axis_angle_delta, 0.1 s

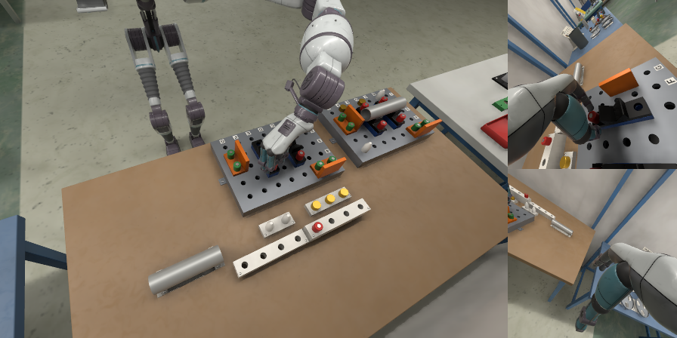R 543 -404 316, 0 0 -100, 100 0 0, 119, tips 21 -14 152, 30 130 154, 6 130 155. L 862 210 94, 14 0 -99, -34 94 -4, 23, tips 21 -28 153, 22 -88 155, 8 -55 91. Base. Camera 1169 -41 674, -45 27 -85, 38 92 9

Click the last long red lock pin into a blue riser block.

right thumb: 0.0 0.0 0.0
left position: 0.1 0.1 1.3; rotation: 0.77 0.59 -0.23 0.1; gripper: 2.3; thumb: 0.0 0.1 0.0; index: 0.0 0.0 0.0; middle: 0.0 0.0 0.2
base: 0.0 0.0 0.0
